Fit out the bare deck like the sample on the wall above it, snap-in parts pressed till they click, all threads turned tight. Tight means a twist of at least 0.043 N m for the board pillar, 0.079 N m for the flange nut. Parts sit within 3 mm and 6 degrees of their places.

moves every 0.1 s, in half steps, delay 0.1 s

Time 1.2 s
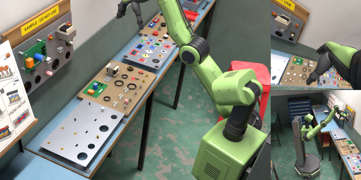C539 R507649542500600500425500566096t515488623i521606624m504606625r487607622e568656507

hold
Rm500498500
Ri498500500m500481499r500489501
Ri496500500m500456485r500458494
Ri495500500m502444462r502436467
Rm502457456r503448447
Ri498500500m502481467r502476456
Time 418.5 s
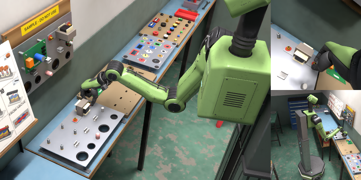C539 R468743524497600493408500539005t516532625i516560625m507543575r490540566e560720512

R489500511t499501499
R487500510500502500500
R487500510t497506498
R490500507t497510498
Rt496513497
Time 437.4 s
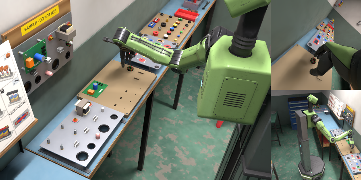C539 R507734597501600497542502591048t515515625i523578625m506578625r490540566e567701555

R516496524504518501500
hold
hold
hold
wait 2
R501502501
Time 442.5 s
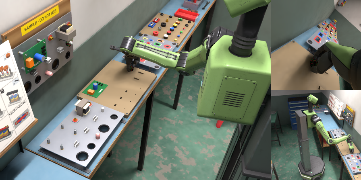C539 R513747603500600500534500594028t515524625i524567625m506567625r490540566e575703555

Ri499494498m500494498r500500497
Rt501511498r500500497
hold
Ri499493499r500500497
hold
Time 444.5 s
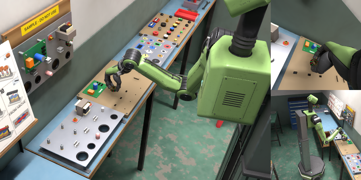C539 R493737544508600498422507562026t515526624i524567625m506567625r490543556e575720528

R464488386499446510500
R471490404500456508500
R481498431499470507500
R488502458499482504500
hold
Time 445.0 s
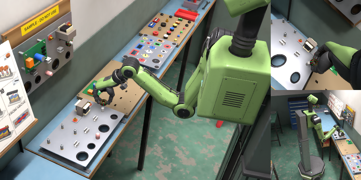C539 R485735517501600501403501522026t515526624i524567625m506567625r490543556e570724506

hold
hold
hold
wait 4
R501510499499502499500
R503520500497504497500
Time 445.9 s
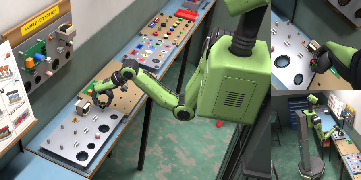C539 R484735515500600500402500519026t515526624i524567625m506567625r490543556e570724504

R501524501
R500522500
R500524500
R501524499
R500516500
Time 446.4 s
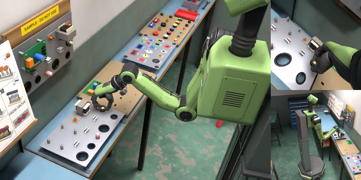C539 R484741515501600499402502521026t515526624i524567625m506567625r490543556e573724503

R500506500
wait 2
Rt500506499i499497499m500498499
Rt500501500i500500501m500500501
Rt500499500i500502500m500502500
Rt500497500i500503500m500503500
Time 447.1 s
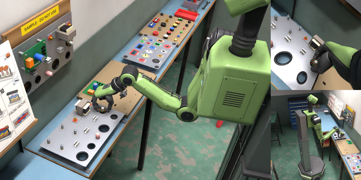C539 R484743515501600499402501521027t515525624i524568625m506567625r490543556e574725503

R500500500t500496500i500504500m500504500
Rt500493500i500508500m500507500r500499502
Rt500495500r500498506
Rm500504500r500497507
Ri500501500r500498506
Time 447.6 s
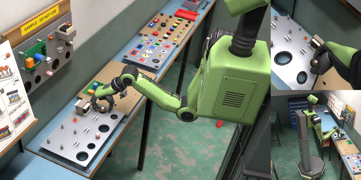C539 R485743515501600499402502521041t515519624i524575626m506574625r490542558e574725503

Rr500499504
Rm500501500r500500503
hold
hold
hold
R500492500
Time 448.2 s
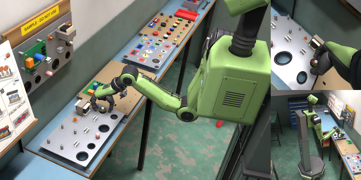C539 R485743515501600499402502521044t515518624i524576626m506576625r490540566e574725503

R500476500
R500466500
R500466500
R500476500
hold
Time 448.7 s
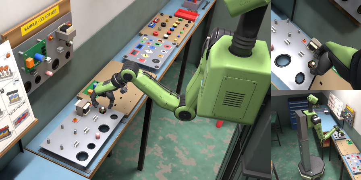C539 R485737515501600499402501521044t515518624i524576626m506576625r490540566e571724504

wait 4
R501500499
hold
hold
hold
R499502499 B500500494
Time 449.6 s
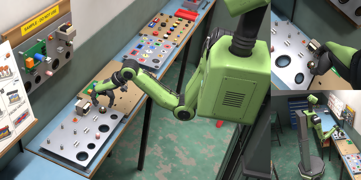C539 R485736515501600499402502521044t515518624i524576626m506576625r490540566e570724504

B500500480
R500500500 B500500464
B500500457
R501498501 B500500462
B500500477
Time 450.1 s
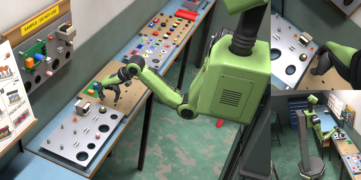C539 R492736527501600499405502531044t515518624i524576626m506576625r490540566e575724506

hold
hold
hold
R500500500
hold
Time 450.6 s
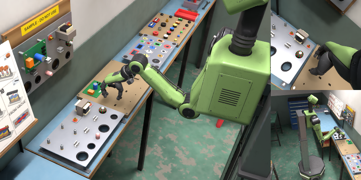C539 R493736529501600499406502534044t515518624i524576626m506576625r490540566e577724507

hold
R485500518503502500500t500504500i500496500m500496500
R468500544508502500500i500497500m500499500
R449500568511504500500t500503500i500497500m500498500
R437502584511506497500t500503500i500498500m500499500
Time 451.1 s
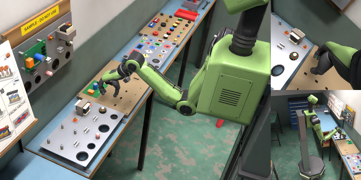C539 R489736536501600503406500535038t515521624i524573626m506574625r490540566e574723511

R433500588510508499500t500507499i499496500m500496500r500500498
R437500584507508499500t500501500i500499500m501500500r500500501
R452500568506508497500t500498500m500499500r500500501
R469498548r500500501
R485498524503502500500t500498500
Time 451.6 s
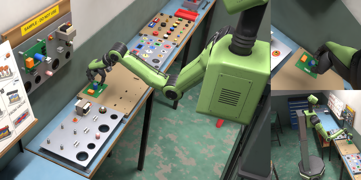C539 R473736557505599509409501541034t515523624i524571626m506573625r490540566e560714524

hold
hold
hold
hold
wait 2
R500514497499500501500
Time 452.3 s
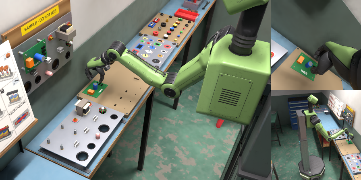C539 R472736559505599510409500542035t515522624i524572626m506572625r490540566e558713526

R497530494
R497532494
R500526497
R500524500
R500522500
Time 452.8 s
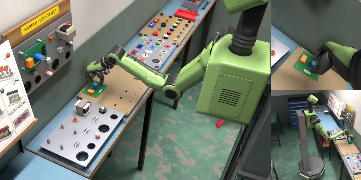C539 R472742558504600509409500541035t515522624i524572626m506572625r490540566e560714525

R499512499499500501500
hold
R500498500500500500500
hold
Rt500504500i500495500m500497500
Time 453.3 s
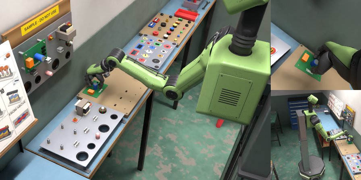C539 R472745558504600509409500541035t515522624i524572626m506572625r490540566e560714524

R500500500t500505500i500494500m500496500
Ri500494500m500496500
Rt500504500i500494500m500496500
Rt500504500i500494500m500496500
Ri500494500m500496500
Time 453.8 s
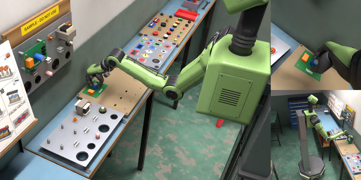C539 R472745558504600509409500541025t515527624i524565626m506568625r490540566e560714524

Rt500504500i500494499m500496500
Rt500499500i500499499m500496500
Rm500496500
Rm500496501
Rm500496500
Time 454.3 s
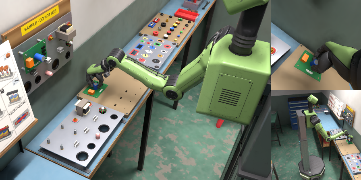C539 R472745558504600509409500541019t515528625i524561625m506561625r490540566e560714524

Ri499500500m500495500
Rt500505499i499499500m500498499
Rt501511498i499497499m500497498r500500498
Rt501513497i499496499m500497498r500500497
Ri499495499m500495498
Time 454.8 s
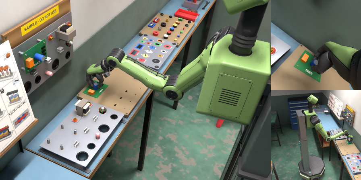C539 R472745558504600509409500541016t515528624i523561625m506559625r490540566e560714524

Rt501513496i499494498m500494497r500500497
Rt501515495i499492497m500492496r500500497
hold
R501496499i499492498r500500497
R507478501500504500500
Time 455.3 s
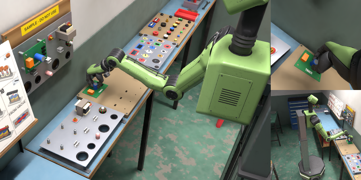C539 R472745558504600509409500541014t516530624i523561625m507558625r490540561e560714524

R518458507497510500500
R552450521496524499500r500501498
R588452533493538499500
R608454539493548499500t501517495i499491497m499492497r500501498
R613452539496552499500t501519494i498489496m499491496r500501498
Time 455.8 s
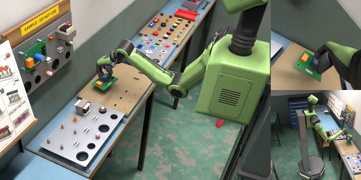C539 R486734563505600504420502561014t516530624i524561625m507558625r490541558e566715530

R611454539500552497500t501522493i498488496m499489496
R605456536501548496500r500501499
R582466528503538497500r500501500
R557476519503528497500t502521493m499490495
R530488513
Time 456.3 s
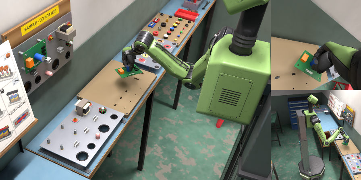C539 R512723571507600501452502588013t515531624i524560625m506558626r490543556e583713543

R509496506501504499500
R501498501t501515496i499492497m500493497
hold
hold
Rm500494497 B500500505
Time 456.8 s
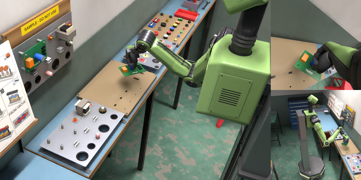C539 R515722572508600502456502590014t515530624i524560625m506558625r490543556e585712545

B500500515
B500500526
B500500536
R499500499 B500500545
R499500499 B500500554
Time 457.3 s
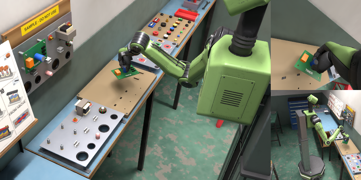C539 R504722565508600503448502585014t515530624i524560625m506558625r490543556e578712544

B500500561
B500500567
R499498499 B500500572
B500500576
R500500497t502515495i498492497 B500500578
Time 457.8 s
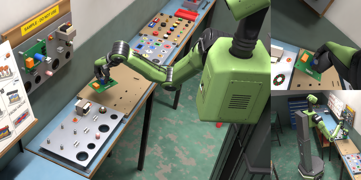C539 R480722537507600504428502570014t515530624i524560625m506558625r490543556e557712536

B500500579
R501500499500500500500 B500500578
B500500576
B500500573
B500500568
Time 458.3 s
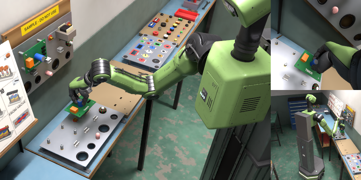C539 R461722498506600506411502545014t515530624i524560625m506558625r490543556e535712520

B500500562
B500500554
B500500545
B500500537
B500500527
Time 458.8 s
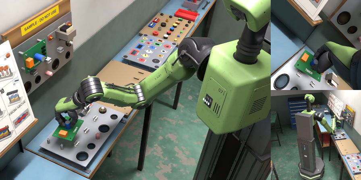C539 R455722467504600507403502526014t515530624i524560625m506558625r490543556e522712503

R500500500 B500500517
R500500503
hold
hold
hold
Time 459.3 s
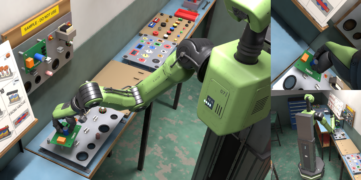C539 R454722461504600508402502522014t515530624i524560625m506558625r490543556e519712499

hold
R492500511497514500500
R483502526496526501500
R473516538496530501500
R471532547499528501500
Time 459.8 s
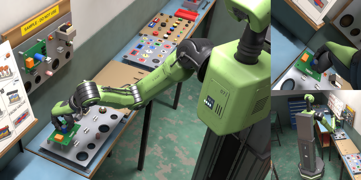C539 R452723465504600505406502534014t515530624i524560625m506558625r490543556e518711500

R478540540503514500500
R487538527506500500500
R496524513
hold
hold
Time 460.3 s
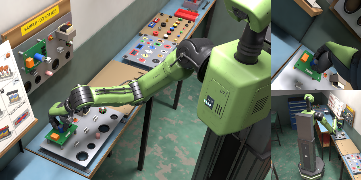C539 R448732473504600507409501541014t515530624i524560625m506558625r490543556e519710506

Rt502515496
hold
hold
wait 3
R499498499
hold
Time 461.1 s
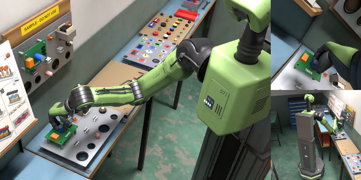C539 R448731473504600507409501541014t516530624i524560625m506558625r490543556e520710506

hold
hold
R501506499500498503500
R504512499499496504500
R503512500499496504500
R500510500
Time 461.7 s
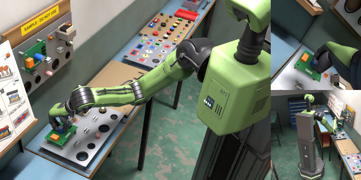C539 R448733472503600506408500540014t516530624i524560625m506558625r490543556e521710507

R500512500
R501512499
R501506499500500500500
Rt502517495i498491497
R500504500500500500500t502519494i498489496m499493497
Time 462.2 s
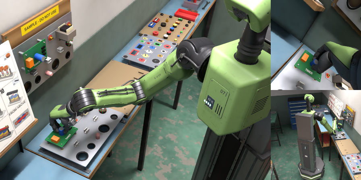C539 R448735472502600506408499539014t516530624i524560625m506558625r490543556e522711508

Rt502521493i498488496m499492497
Rt503522492m499491496
hold
Rt502516495i499491497m500494497
R500502500t501505499i500497499m500498499
Rt500499500i500501500m500501500
Rt500498500i499502500m500502500
Rt500497500i499503500m500503500
Rt500496500i500504500m500504500
Rt500488500i500512500m500516500r500498504
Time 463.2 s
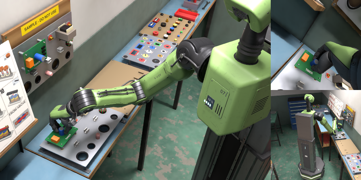C539 R448735472502600506408499539019t515528624i523563625m505560625r490543556e522711508

Rt500490500i500512500m501515500r500497506
Ri500509500r500498508
hold
Rr500500504
hold
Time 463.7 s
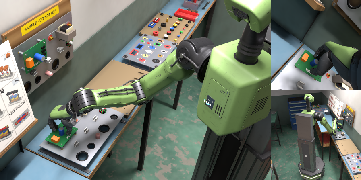C539 R448735472502600506408499539043t515517624i523576625m506576625r490540564e522711508

R499500493
R491502480496498499500
R486506469494498497500
R490512476494498497500
R496516490
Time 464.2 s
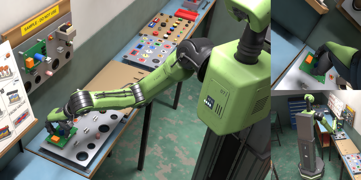C539 R446736468503600502407502538044t515517624i523576625m506576625r490540566e521712504

R501516501
R503518503i501501500
R500522503500500497500t500501500
R500524503
R501528501
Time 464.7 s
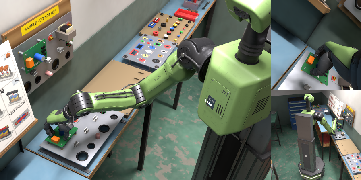C539 R445737467502600501407501537044t515516624i523575625m506575624r490540566e522712503

R501532501i501502501m500501501
R500534503
R500532503t501502500m500501501
R501524501
R501514501i501503502m500502502
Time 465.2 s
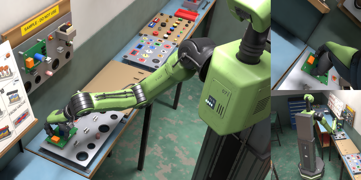C539 R445738467501600501407501537044t515517624i523575625m506576625r490540566e522712503

R500500500503500494500t501502501
R503490506504502496500i501503501
R517492534507504501500t500499500m500501500
R530498558511506506500i500500499m500499499
R523506545i499499500
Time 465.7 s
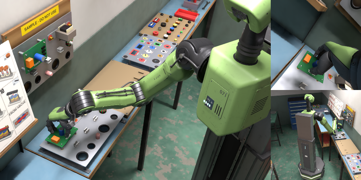C539 R448736472501600505408499539044t516518625i524578626m506577626r490540566e522711506

R509512517i499499499
R500516500
R499516499
R499520504
R499524507500500500500
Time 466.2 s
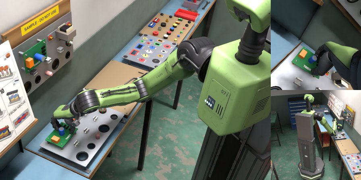C539 R450738475500600507408498540042t511519623i523577625m506576626r490540566e525710512

R499528510t505498501i500499500
R497532511501500499500t506497502i501499501
Rt508496502
R497532511t509496502
R497524511t510495502
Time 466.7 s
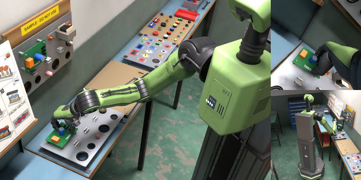C539 R450738475500600506408498539042t510520623i523577625m506576626r490540566e525711511

R499514510t511495502i502498500
R497502509503500500500t511495502
R499492507t511495501
R500490506501502501500t510496501i499500500
R500492506t501499500i499501500
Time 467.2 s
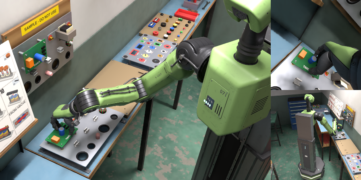C539 R450737476501600508408498539045t521515625i525575625m506576626r490540566e524711511

Rt495502499
Rt493503499
hold
hold
R493496484497498497500t499505500i500495500m500494500
